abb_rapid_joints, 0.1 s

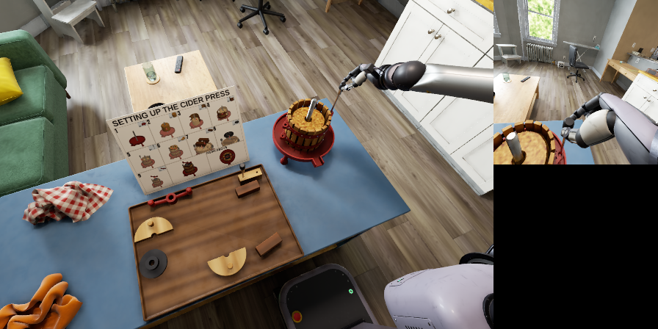R joints 141 26 21 87 107 19 -87, 658 -158 302, 31 48 -82, 84 -54 1, 7, tips 13 25 105, 13 52 105, 5 38 52, -8 36 47. Torso joints 729. Base. Camera 208 348 850, 46 -18 -87, -36 -93 0
MoveAbsJ [141.2,26.0,20.7,87.3,107.3,19.3,-86.8], vmax, fine, tool0;
g_MoveTo 7.1;
Set_thumb [12.9,25.1,104.6];
Set_index [12.9,51.7,105.3];
Set_middle [5.5,37.9,52.3];
Set_ring [-8.3,35.8,46.8];
Set_torso [729.2];
Set_base [0.0,0.0,0.0];

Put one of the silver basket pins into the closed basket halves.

MoveAbsJ [140.6,25.8,20.3,87.4,106.8,18.4,-85.9], vmax, fine, tool0;
g_MoveTo 0.0;
Set_thumb [13.7,34.2,102.4];
Set_index [14.0,43.7,103.4];
Set_middle [5.5,37.9,52.2];
Set_base [0.0,-0.2,0.0];
